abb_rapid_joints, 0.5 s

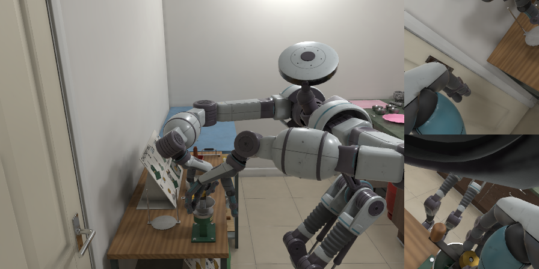R joints 119 4 -89 73 125 -106 -110, 631 163 1005, -1 -1 -100, -100 -7 1, 23, tips 21 35 153, 34 78 155, 9 79 154. L joints 5 99 29 123 -103 58 -166, 633 430 1078, 10 25 -96, -91 42 1, 119, tips 22 13 151, 30 -130 153, 6 -130 155. Torso joints 420. Base. Camera 791 1395 1683, -13 -93 -33, -99 15 -3
T_ROB_R: MoveAbsJ [118.8,3.5,-89.5,72.6,124.8,-105.8,-110.0], vmax, fine, tool0;
T_ROB_R: g_MoveTo 22.7;
T_ROB_R: Set_thumb [21.3,35.5,153.0];
T_ROB_R: Set_index [34.1,78.3,154.8];
T_ROB_R: Set_middle [8.7,78.7,154.0];
T_ROB_L: MoveAbsJ [5.4,98.9,29.1,123.2,-103.4,57.8,-166.2], vmax, fine, tool0;
T_ROB_L: g_MoveTo 119.0;
T_ROB_L: Set_thumb [21.8,13.3,151.5];
T_ROB_L: Set_index [30.1,-130.1,153.4];
T_ROB_L: Set_middle [5.7,-130.4,154.6];
Set_torso [419.8];
Set_base [0.0,0.0,0.0];

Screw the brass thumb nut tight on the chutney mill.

T_ROB_R: MoveAbsJ [118.9,13.0,-89.4,82.5,126.4,-82.7,-78.4], vmax, fine, tool0;
T_ROB_R: g_MoveTo 7.5;
T_ROB_R: Set_thumb [22.3,49.5,149.9];
T_ROB_R: Set_index [33.0,71.5,152.7];
T_ROB_R: Set_middle [8.5,73.7,152.1];
T_ROB_L: MoveAbsJ [5.6,98.8,29.1,123.3,-103.3,58.0,-166.3], vmax, fine, tool0;
T_ROB_L: g_MoveTo 118.4;
T_ROB_L: Set_thumb [21.8,13.4,151.4];
T_ROB_L: Set_index [30.0,-130.2,153.5];
T_ROB_L: Set_middle [5.8,-129.9,154.5];
Set_torso [418.9];
Set_base [0.0,-0.1,0.0];
